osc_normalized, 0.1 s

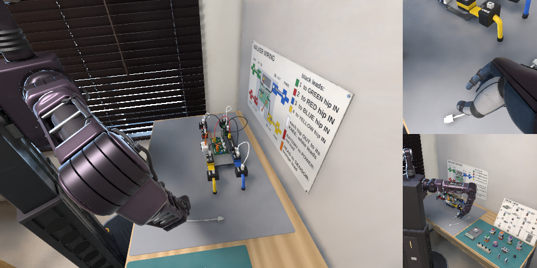R 205 -315 67, -24 70 -68, 91 -9 -41, 13, tips 13 21 104, 13 58 106, 5 36 63, -8 34 55, -17 33 50. Base. Camera 69 -692 646, 50 63 -60, 74 -67 -8

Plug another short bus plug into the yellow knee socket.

[-0.005, 0.005, -0.009, 0.012, -0.067, 0.102, 0.67, 0.000, 0.000, 0.000, 0.000, 0.000, 0.000, 0.000, 0.000, 0.000, 0.000, 0.000, 0.000, 0.000, 0.000, 0.000, 0.000, 0.000, 0.000]
